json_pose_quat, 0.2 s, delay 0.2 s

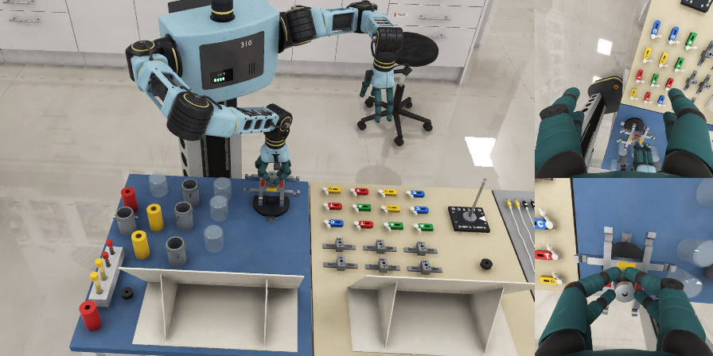R 290 47 134, 0 -2 -100, -39 -92 2, 2, tips 19 -11 128, 19 8 127, -19 22 131, -19 -19 130. L 303 390 305, 0 0 -100, 96 -26 0, 112, tips 19 66 131, 19 -66 131, -19 -66 131, -19 66 131. Base. Camera 1309 -533 1226, -64 35 -68, 46 89 2
{"right": {"position": [0.290, 0.047, 0.134], "rotation": [0.009, 0.980, -0.201, 0.004], "gripper": 0.002, "thumb": [0.019, -0.011, 0.128], "index": [0.019, 0.008, 0.127], "middle": [-0.019, 0.022, 0.131], "ring": [-0.019, -0.019, 0.130]}, "left": {"position": [0.303, 0.390, 0.305], "rotation": [0.000, -0.795, -0.606, 0.001], "gripper": 0.112, "thumb": [0.019, 0.066, 0.131], "index": [0.019, -0.066, 0.131], "middle": [-0.019, -0.066, 0.131], "ring": [-0.019, 0.066, 0.131]}, "base": [0.000, 0.000, 0.000]}

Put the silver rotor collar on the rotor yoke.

{"right": {"position": [0.290, 0.048, 0.120], "rotation": [0.005, 0.980, -0.201, 0.000], "index": [0.019, 0.007, 0.127], "middle": [-0.019, 0.009, 0.127], "ring": [-0.019, -0.007, 0.126]}, "left": {"rotation": [0.001, -0.795, -0.606, 0.001]}}
